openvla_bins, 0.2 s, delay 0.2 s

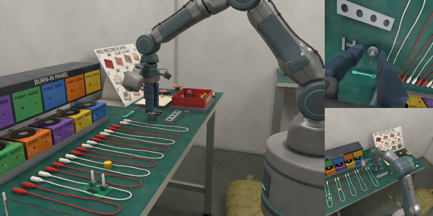R -49 0 1146, 1 97 26, -34 25 -91, 40. Base. Camera 382, -1 -96 -29

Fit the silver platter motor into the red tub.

128 138 131 128 128 128 124 128 128 128
